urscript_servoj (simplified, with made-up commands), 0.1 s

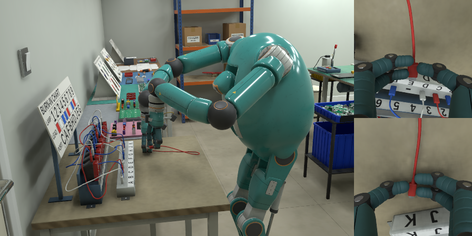R joints 86 18 -84 66 82 -74 -12, 495 28 -1, 3 0 -100, 20 98 1, 8, tips 0 -14 129, 12 10 130, -12 11 131. L joints 57 47 -43 103 62 -101 -23, 476 197 80, 11 3 -99, -22 98 0, 7, tips 0 14 129, 12 -7 130, -12 -13 130. Torso joints 481. Base. Camera 535 1513 587, -11 -95 -29, -99 13 -4
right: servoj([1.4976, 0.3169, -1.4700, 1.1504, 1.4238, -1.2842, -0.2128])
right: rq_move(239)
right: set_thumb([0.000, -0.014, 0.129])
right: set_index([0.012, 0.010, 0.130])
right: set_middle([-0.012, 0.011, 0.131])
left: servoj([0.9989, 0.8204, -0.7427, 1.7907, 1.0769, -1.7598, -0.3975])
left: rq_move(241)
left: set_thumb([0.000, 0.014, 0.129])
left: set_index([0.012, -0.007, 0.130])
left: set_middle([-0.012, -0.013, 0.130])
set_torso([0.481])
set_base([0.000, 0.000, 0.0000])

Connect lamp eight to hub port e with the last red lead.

right: servoj([1.4963, 0.3169, -1.4720, 1.1501, 1.4223, -1.2834, -0.2130])
right: rq_move(238)
right: set_thumb([0.000, -0.016, 0.130])
right: set_index([0.012, 0.005, 0.130])
right: set_middle([-0.012, 0.012, 0.131])
left: servoj([1.0009, 0.8207, -0.7417, 1.7917, 1.0773, -1.7612, -0.3968])
left: rq_move(255)
left: set_thumb([0.000, 0.000, 0.121])
left: set_index([0.012, 0.004, 0.124])
left: set_middle([-0.012, -0.002, 0.124])
set_base([0.000, 0.000, -0.0001])
